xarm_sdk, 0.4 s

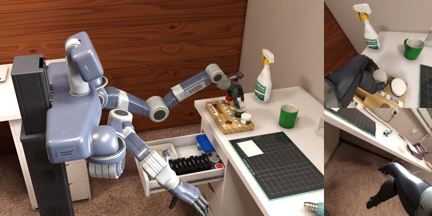R 347 -247 277, 3 1 -100, 92 -39 2, 96, tips 15 -12 123, 21 106 124, 4 106 125, -13 107 122, -28 104 102. L 769 250 351, 29 -30 -91, -71 -70 0, 25, tips 15 -19 124, 15 -73 125, 6 -45 63, -10 -42 56, -22 -42 51. Base. Camera 36 -1090 1254, 21 82 -53, 97 -25 0
right.set_servo_cartesian([347.0, -247.1, 276.6, 178.8, -1.2, 67.0])
right.set_gripper_position(850)
right.move_thumb(14.9, -12.0, 123.1)
right.move_index(21.1, 105.6, 124.2)
right.move_middle(3.9, 106.3, 125.3)
right.move_ring(-12.5, 106.7, 121.6)
right.move_little(-28.2, 104.3, 102.2)
left.set_servo_cartesian([768.7, 250.3, 351.5, 179.7, -24.7, -45.1])
left.set_gripper_position(224)
left.move_thumb(15.0, -18.5, 124.1)
left.move_index(14.8, -72.8, 125.1)
left.move_middle(6.5, -44.8, 63.0)
left.move_ring(-10.5, -42.1, 56.2)
left.move_little(-21.9, -41.5, 50.7)
base.move(0.0, 0.0, 0.0)

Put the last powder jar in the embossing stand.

right.set_servo_cartesian([346.9, -246.9, 276.7, 178.9, -1.2, 67.0])
left.set_servo_cartesian([771.9, 250.0, 349.7, 179.8, -25.0, -45.2])
left.set_gripper_position(91)
left.move_thumb(15.9, -36.2, 120.8)
left.move_index(17.0, -56.2, 121.1)
left.move_middle(6.5, -44.8, 62.9)
left.move_ring(-10.7, -42.4, 55.9)
left.move_little(-21.5, -41.5, 50.6)
